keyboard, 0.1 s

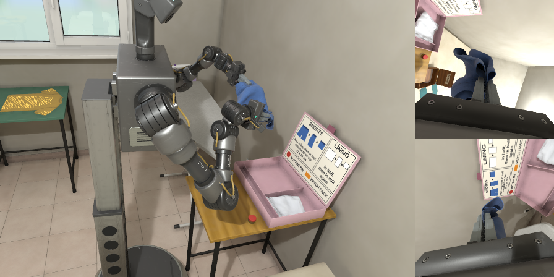R 289 554 1092, 71 34 62, -26 94 -22, 4. L 235 512 1319, 56 21 -80, 12 -98 -17, 5. Base. Camera 1049, 5 53 85, 100 -9 0

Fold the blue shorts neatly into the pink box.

R> a2 f13 k1 j1 x1 L> r2 i3 j2 x2
